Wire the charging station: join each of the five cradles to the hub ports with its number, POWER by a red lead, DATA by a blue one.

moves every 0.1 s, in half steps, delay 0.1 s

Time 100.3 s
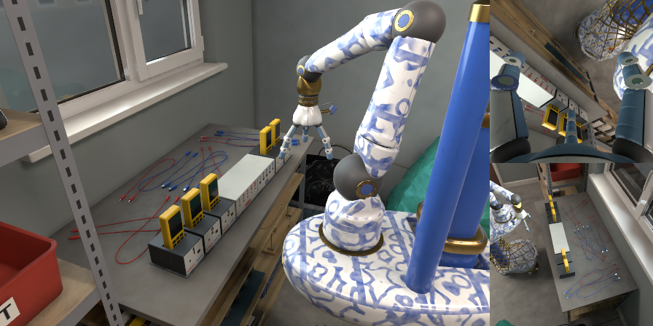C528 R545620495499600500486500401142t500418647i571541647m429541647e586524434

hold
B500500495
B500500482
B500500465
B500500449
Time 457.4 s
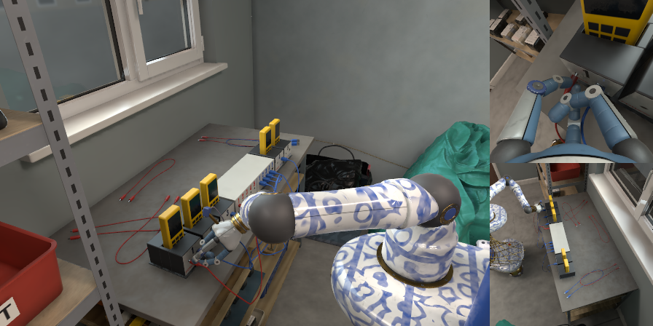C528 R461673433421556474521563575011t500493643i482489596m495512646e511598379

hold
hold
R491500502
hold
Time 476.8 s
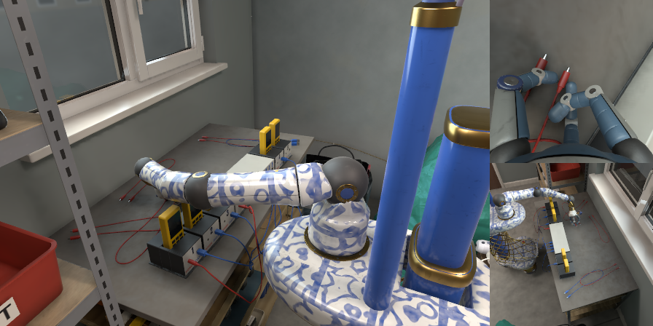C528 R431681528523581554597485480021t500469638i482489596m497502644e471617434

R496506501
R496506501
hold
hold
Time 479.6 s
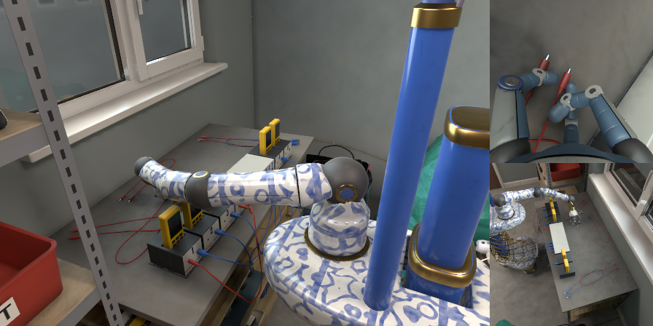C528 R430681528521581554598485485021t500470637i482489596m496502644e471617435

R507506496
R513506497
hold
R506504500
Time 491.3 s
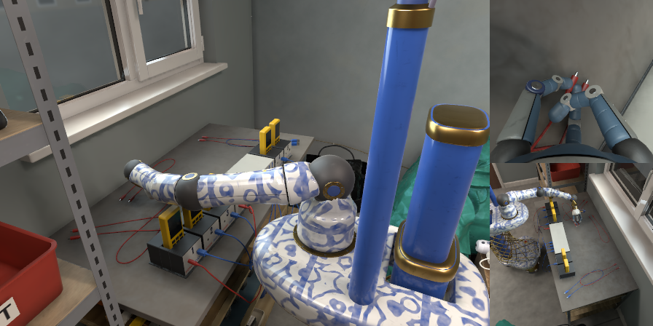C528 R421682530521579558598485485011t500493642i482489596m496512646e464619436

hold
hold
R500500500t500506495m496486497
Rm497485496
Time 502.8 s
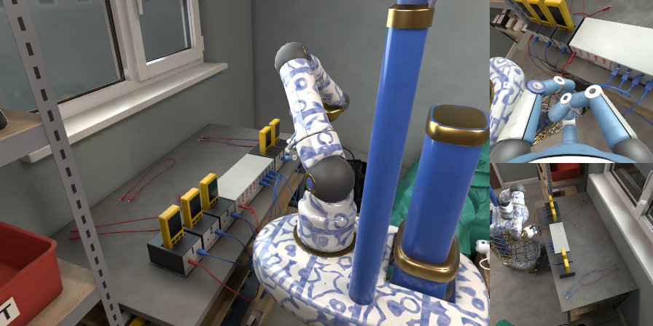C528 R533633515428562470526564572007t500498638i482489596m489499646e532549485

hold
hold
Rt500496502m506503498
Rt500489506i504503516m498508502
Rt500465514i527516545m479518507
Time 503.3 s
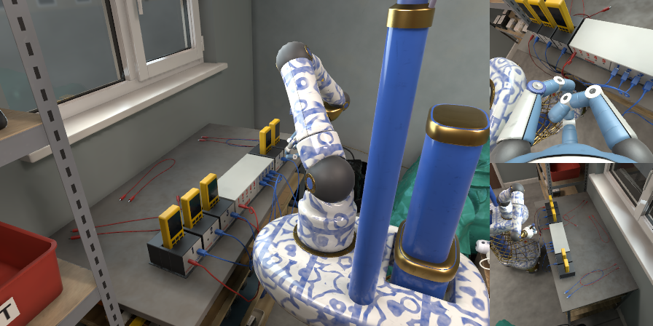C528 R533633515427562470525564572009t500495639i483490598m489501647e532549485

Rt500444512i564537553m452531504
Rt500443505i575544537m448532499
Rt500457497i565537510m464523496
Rt500474494i535521496m478514493
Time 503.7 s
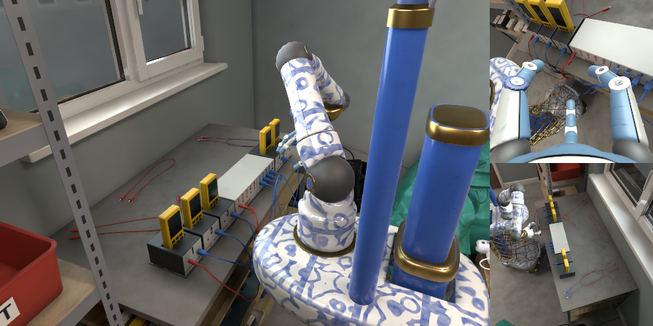C528 R533633515427562470525564572118t500431651i553531652m440534651e532549485

Rt500487496i518510494
hold
R496498498500498500500t500504499i501501498m501500499
R480496489503492497500t500513500i493496500m507496500
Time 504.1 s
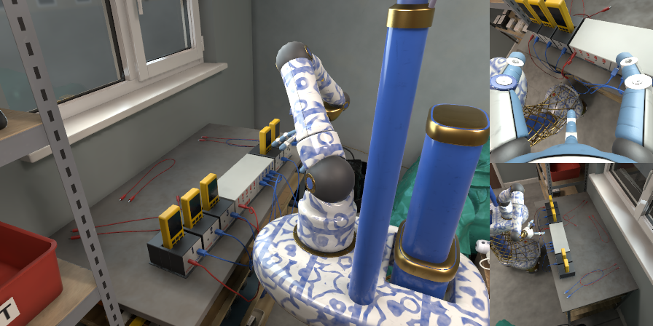C528 R533633515428562470525564572142t500419647i570540647m430540646e532549485

R458492478507484496500t500515500i490494500m511494500
R432484466510476494500t500511500i490494500m510494500
R411480458515470493500t500506500i491495500m510495500
R400480451516466491500t500504500i491495500m510494500
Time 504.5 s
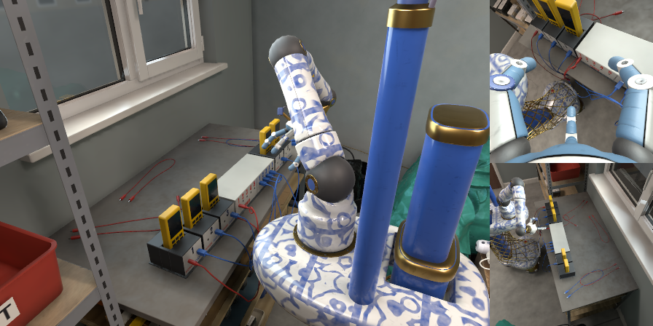C528 R519630508436568464515557581116t500435647i557533647m443533647e524541474

R398480448518464493500t500503500i490494500m510494500
R396480450516464494500t500505500i490495500m510494500
R395478448517464496500t500507500i490494500m510494500
R395480448519464497500t500508500i490494500m510494500e480476430
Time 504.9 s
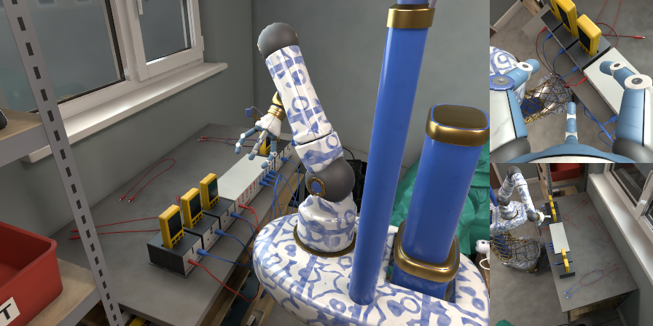C528 R497626497451576458494546589094t500441647i546527647m455526647e518533457

R396482447519464497500t500508500i490494497m510494496
R396486447517464498500t500508499i490494492m510494491
R396488447517464501500t500508500i490494489m511494488
R395494448518466503500t500509498i490494489m510494490
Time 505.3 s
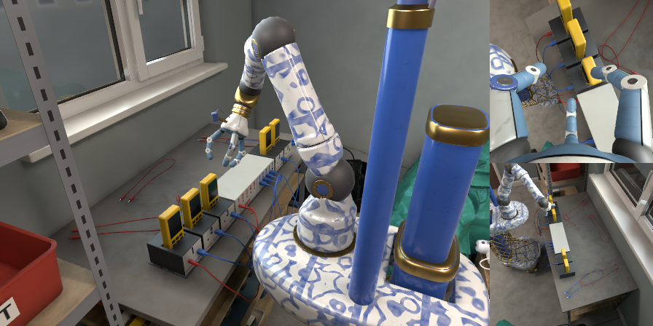C528 R474623486464583457470534589066t500451646i532519640m468518639e515530446

R396500447518466503500t500511493i490494493m510495494
R396508447517466504500t500512489i491495496m509495497
R400516448517466504500t500512489i492495499m509495499
R415518457514472504500t500511493m505497500
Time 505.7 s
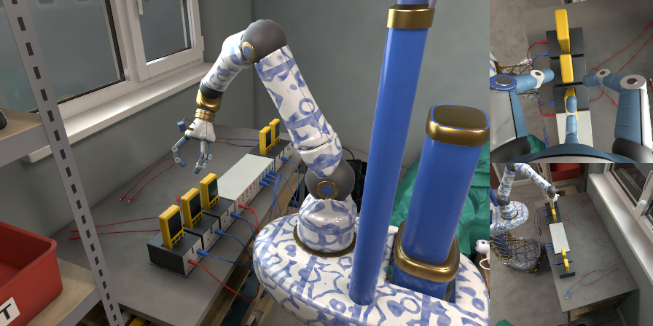C528 R452625474474588460447521582039t500466636i522512633m479512633e508532440

R436518465510478505500t500508496i495498500m504497500
R455516475507484505500t500506499i496498500m503498500
R467512483505490503500t500505500
R482506492t500505500
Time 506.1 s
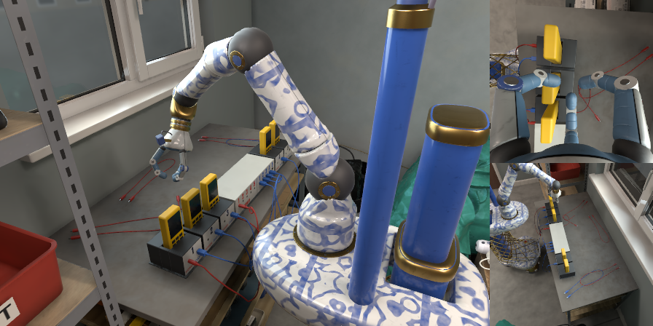C528 R441628469478590462436515575026t500475633i517510633m484509633e502535438

R495500497501498502500
Rt500504498i495497497m505497497
Rt500502500i500500499m500501500
R501500502t500502499i497498498m502499498
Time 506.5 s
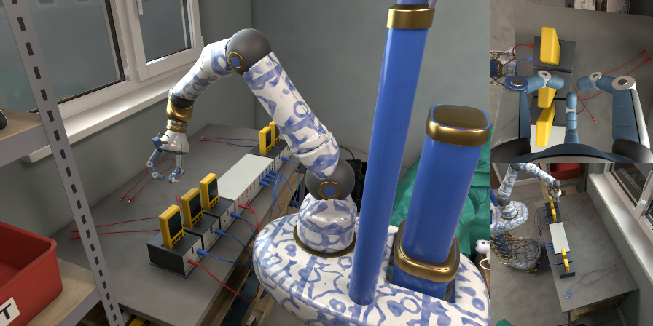C528 R440628468477590463435515575019t500480632i514508631m486508631e502535438

Rt500502501i502501501m498501501 B501495500
Rm498501501 B502486500
B502476500
B503467500
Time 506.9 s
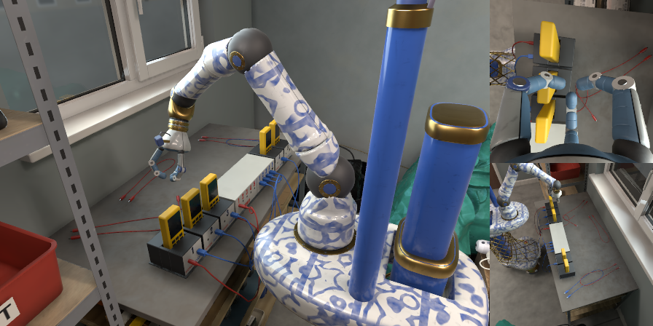C528 R442628473477590463435515575020t500482633i515509632m485509632e504535443

B504459500
B505453500
B506447500
B507443501
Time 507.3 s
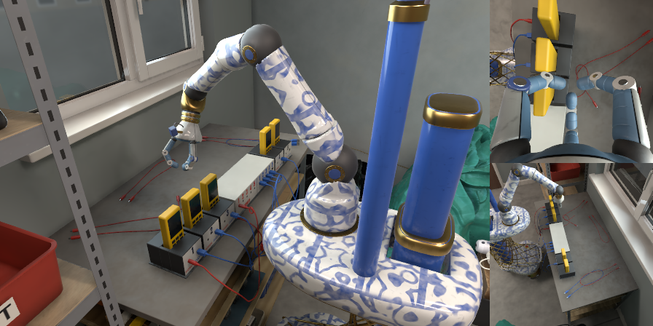C528 R449628492477590463435515575020t500482633i515509632m484509632e511535462

B507440501
B507440500
B506440500
B506443500
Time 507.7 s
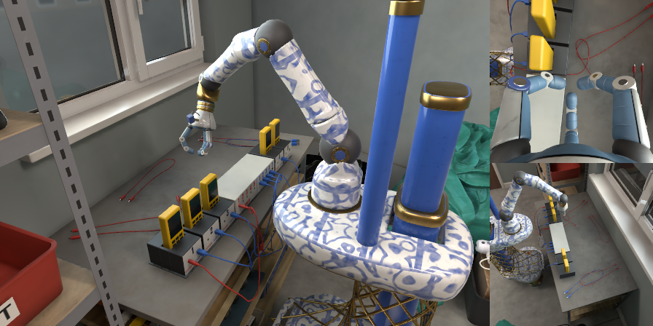C528 R459628517477590463435515575020t500482633i515509632m484509632e521535487

B506447500
B505452500
B504459500
B504467500
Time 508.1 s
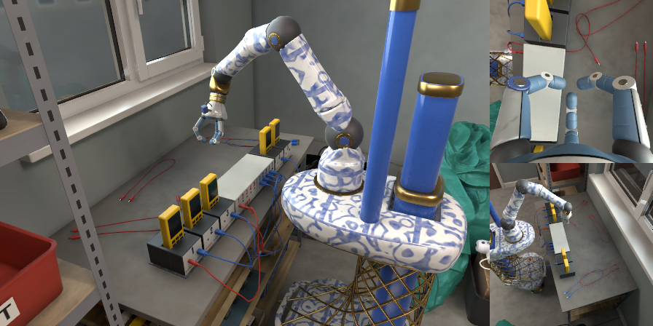C528 R467628537477590462435515574020t500482633i515509632m484509632e529535506

B503477500
B502486500
hold
hold
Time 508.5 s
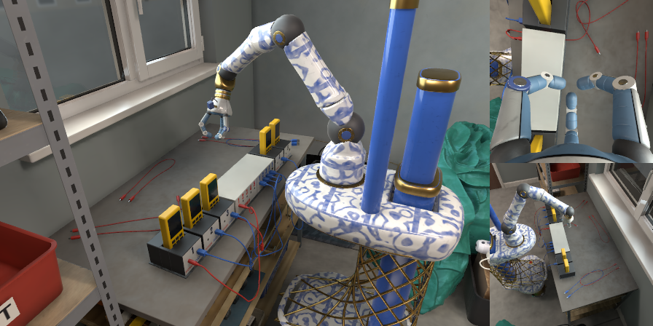C528 R469628543477590462435515574020t500482633i515509632m484509632e531535513

hold
hold
hold
hold
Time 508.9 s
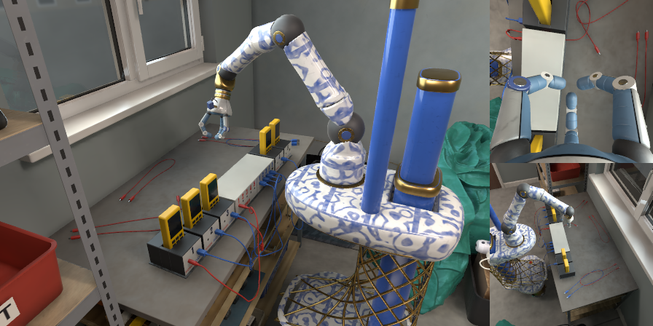C528 R469628543477590463435515574020t500482633i515509632m484509632e531535513

R481514487503494500500
R461532473505486503500
R438548458510476505500
R424560449512470505500
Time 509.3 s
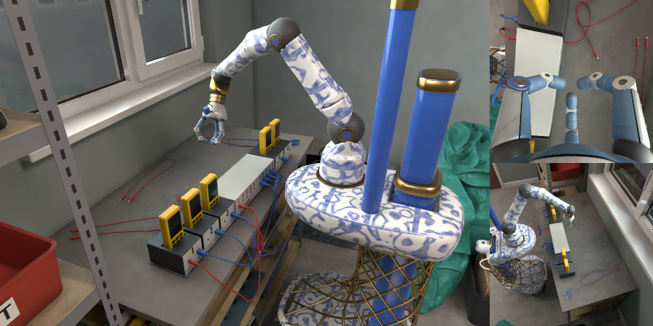C528 R461635538480591464427511568020t500482633i515509632m484509632e525538512

R417568440512466508500
R416572435513466510500
R419574430513466512500
R424578423512466514500
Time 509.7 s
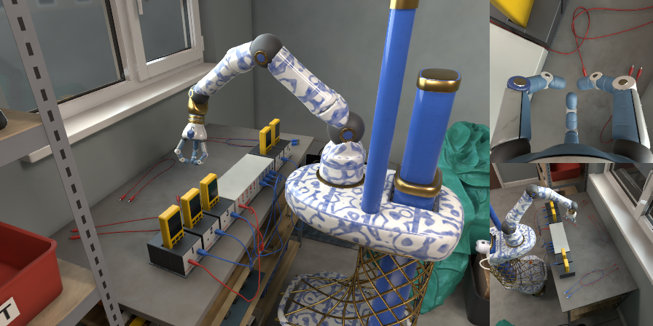C528 R443650524483593468412500547020t500482633i515509632m484509633e512550508

R435580419513466515500e454552465
R448580415512466516500e462548462
R466570424510472515500
R480554440508480512500
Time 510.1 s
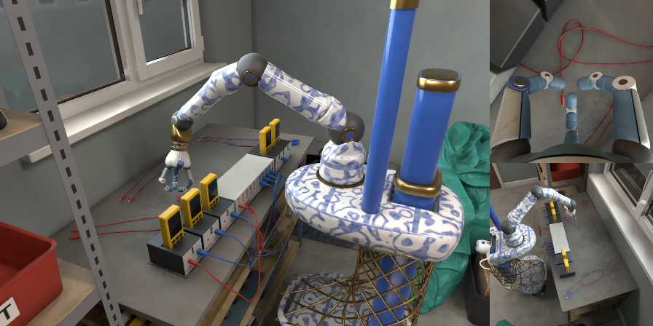C528 R431667507482594472404488524020t500482633i515509632m484509633e504560501

R491538455505486509500
R497528466504490507500
R497514481501494504500
R499504493
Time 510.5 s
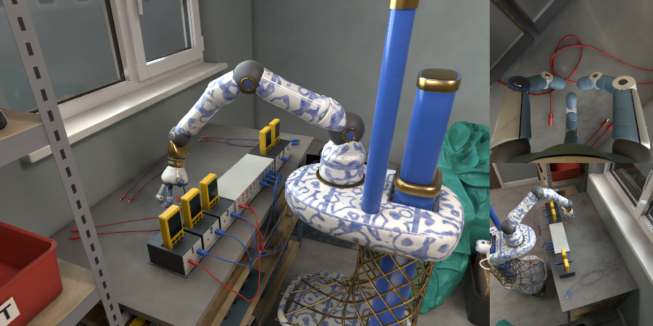C528 R429673500479594473403483516020t500482633i515509632m484509633e502563499

R500500500
hold
hold
hold
R493510492
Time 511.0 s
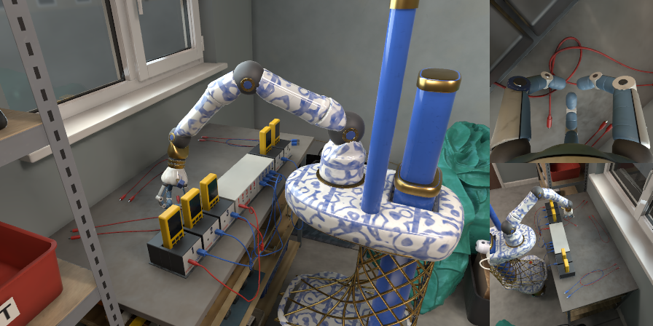C528 R429673500479594473403483516020t500482633i515509632m484509633e502563499

R486522483
R482534479
R483536480
R488532486
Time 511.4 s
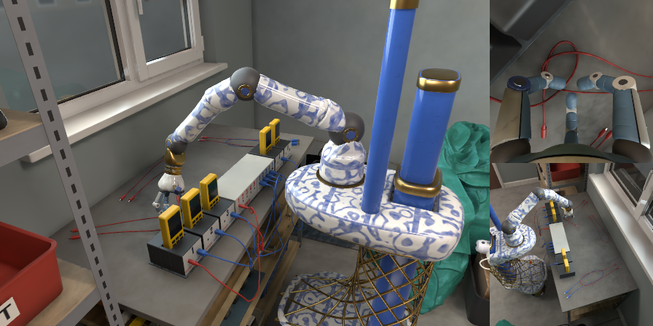C528 R426680496480594473403483515020t500482633i515509632m484509633e499569497

R493528492
R497520497
R500516500
R501510502
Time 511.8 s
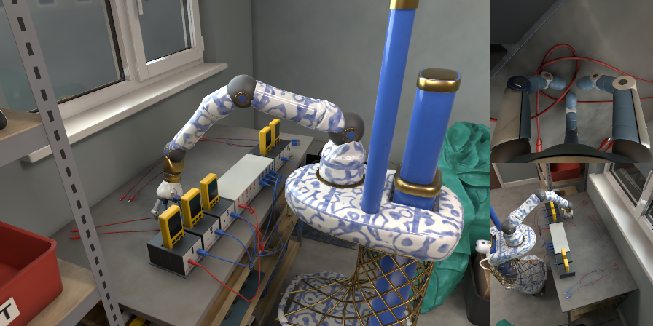C528 R425685495479594473403483515020t500482633i515509632m484509632e497573497

R501508502
hold
hold
Rt500502501i498499501m501498501
R500506500t500504501i496498501m503497501
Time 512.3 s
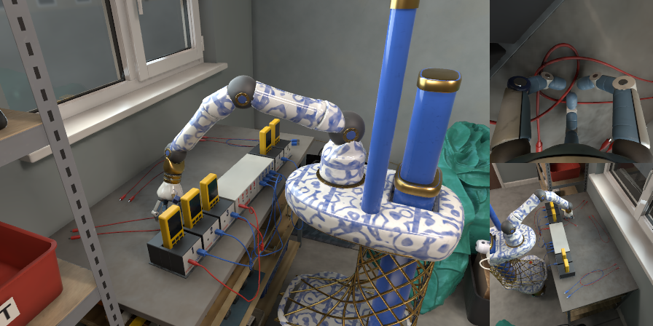C528 R425685495479594473403483516019t500483632i515509632m485509632e497573497

Rt500504500
Rt500504500i495497499m503497500
Rt500504500i495497499m503497500
Ri495497500m503497501
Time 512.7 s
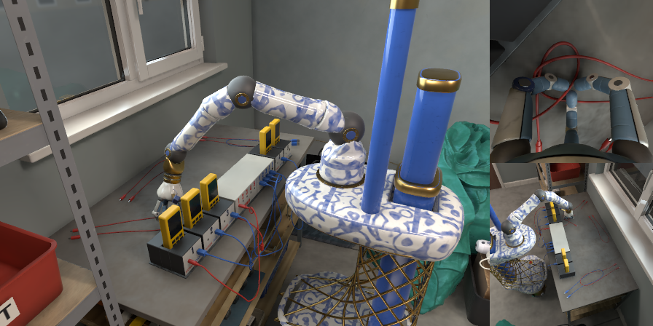C528 R425685495479594473403483516008t500488632i510506633m489507632e497573497

Rt500504501i496497500m503497501
Rt500504501i495497500m503497501
Rt500505500i494497499m504497500
R500506497t500506499i493496498m500499500
Rt500505497i492495494m505496496
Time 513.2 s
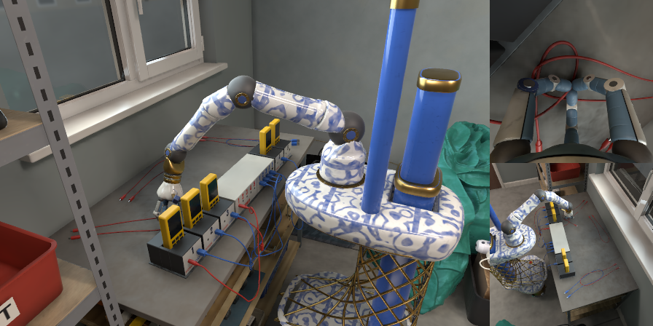C528 R425685495479594473403483516003t500492634i508505636m492506633e497573497

Rt500512490i483489483m515490487
Rt500518484i475485472m522486477
Rt500520483i473484469m524485476
Rt500519484
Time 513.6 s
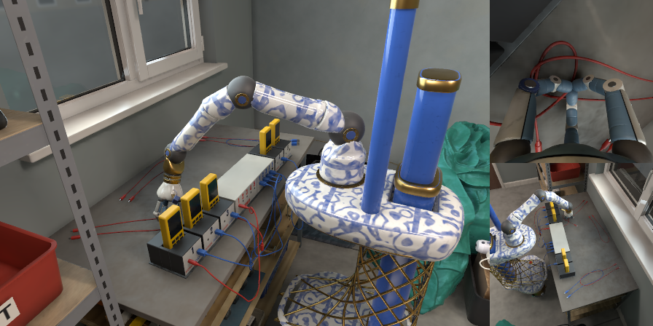C528 R425685495479594473403483516000t500494632i507505635m494504631e497573497

hold
R500506500m521487478
hold
R500508500
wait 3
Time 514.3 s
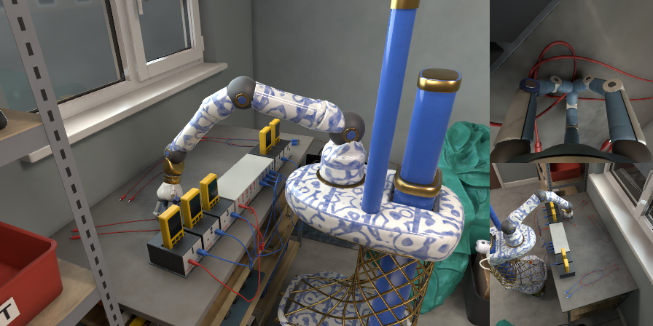C528 R425686495479594473403483516000t500494632i507505635m494504631e497574498

R500500500
R500492500
R500482500
R500476500t500517486i475484473m520487481
R500470500t500513489i479487479m516490486
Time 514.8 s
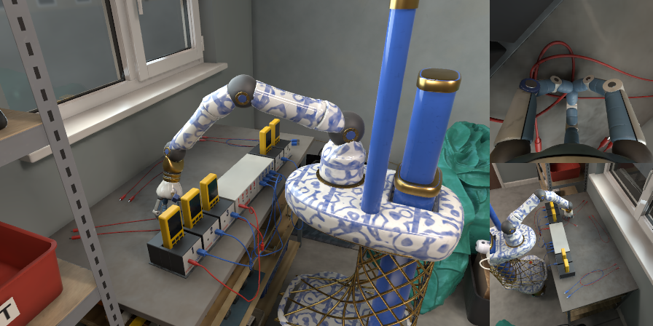C528 R425682495479594473403483516000t500494632i507505635m494504631e498571497

R500464500t500510493i484489485m512492491
R500458500t500509493i485490486m510493492
R500456500
R500472500
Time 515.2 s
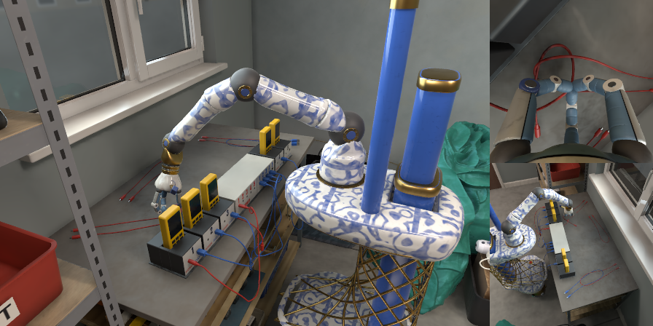C528 R425674495479594473403483516000t500494633i507505635m494504631e500566497

hold
R500500500
hold
R501500504500502500500
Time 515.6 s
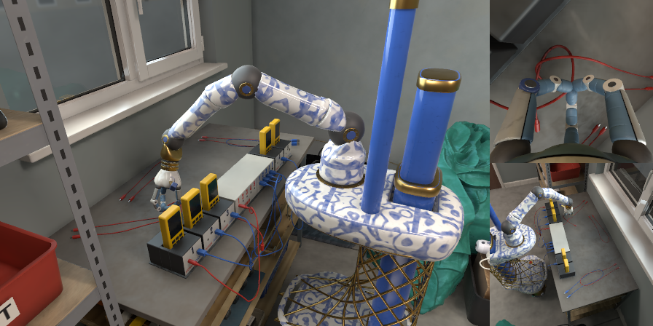C528 R425673495479594473403483516000t500494633i507505635m494504631e501565497

R499500520500510500500e500500497
R497500537500518500500
R496502556500526500500
R496504572500534500500
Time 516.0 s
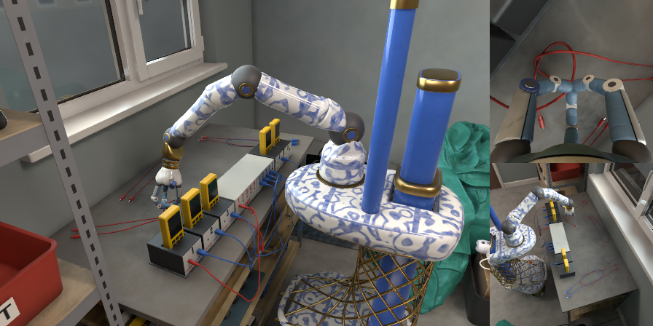C528 R424673503476594475405483528000t500494633i507505635m494504631e501566498

R496504578500536500500
R496502578502536499500
R493502577503536500500
R493502577501536502500
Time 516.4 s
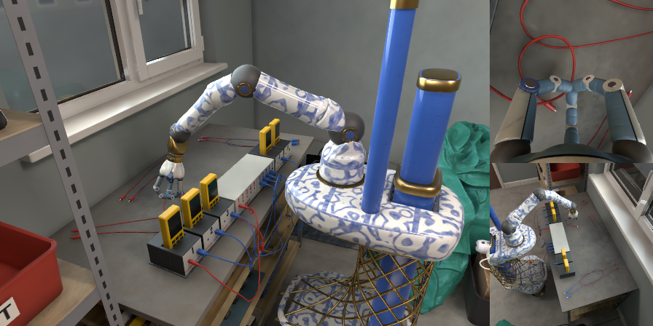C528 R423674520470594483416483552000t500494633i507505635m494504631e500567503

R494500576501536502500
R496500578501534502500
R494500576500532503500
R494500579500532503500
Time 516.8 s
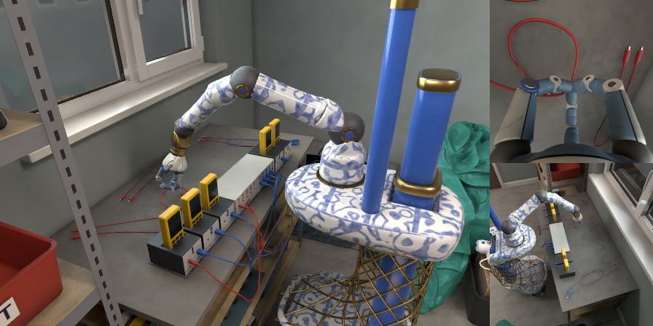C528 R421674537466594491433482572000t500493633i507505635m494504631e499569508

R494498576501532502500
R494498576501532502500e493522514
R494498576500532503500e492526515
R494498576500532503500
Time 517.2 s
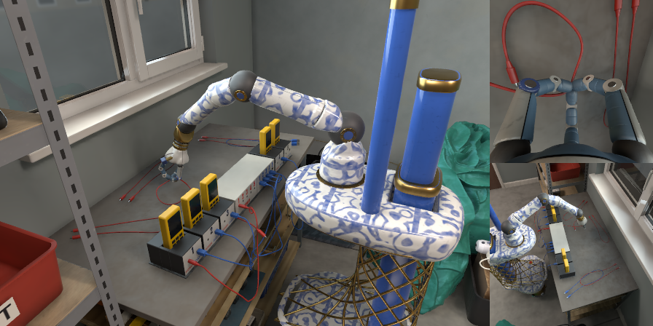C528 R420673554464593499452482586000t500493633i507505635m494504631e498574511

R494498573501530502500t500512491i482489483m513492489
R497500564501526502500t500512492i483490484m512493490
R496500548501520502500t500510493i485490486m511494492
R497500534501514502500
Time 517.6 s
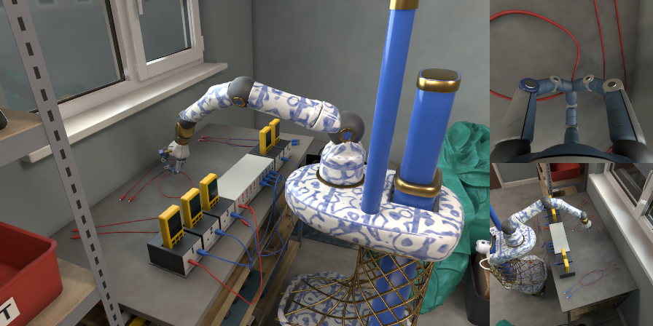C528 R419673568464593507470481594000t500493633i507505635m494504631e497579516

R499498520501508502500
hold
hold
hold
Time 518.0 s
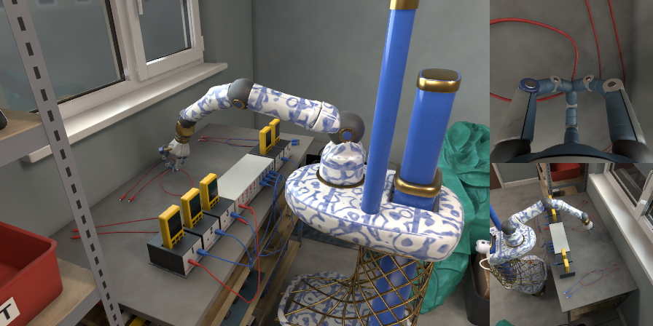C528 R419673571463593509474481595000t500493633i507505635m494504631e497580517

hold
hold
R500500497
hold
hold
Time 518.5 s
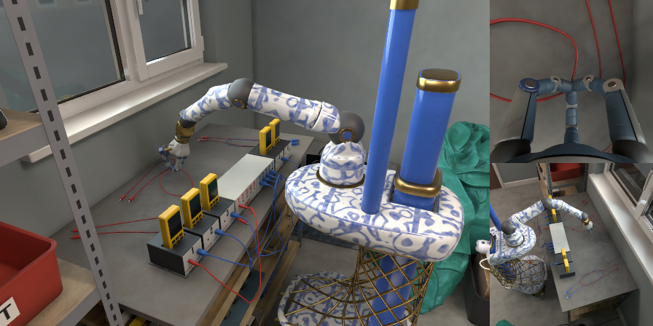C528 R419673570463593509474481595000t500493633i507505635m494504631e497580516

hold
R500500500499500498500e503498510
Re509490526
Re516482534
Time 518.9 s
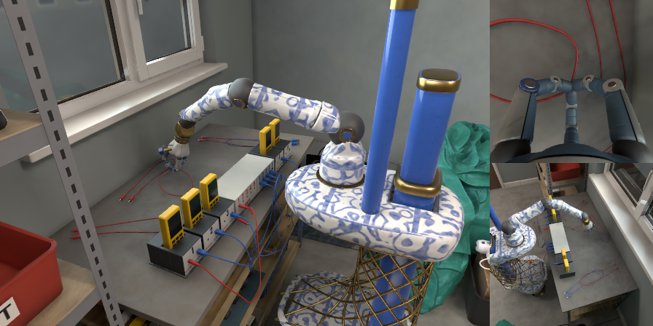C528 R419673570464593508474481595000t500493633i507505635m494504631e498579519

Re516484537
R500498500e517486535
R500496500498500501500e517488535
R505480493500500503500e518474521
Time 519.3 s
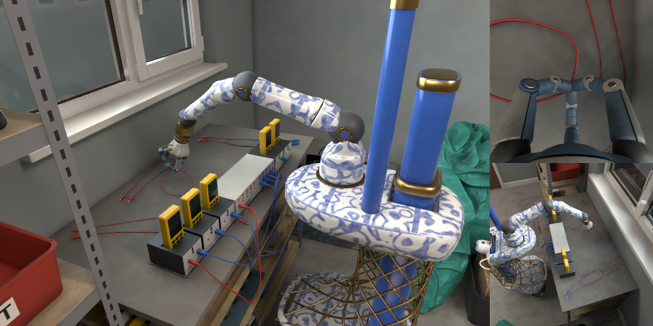C528 R419673570464593508474481595000t500493633i507505635m494504631e501576526

R507462484501500504500e518456500
R512438471501502504500e523436480
R516422463501502507500
R517410459502502509500t500511492i483490485m512493490
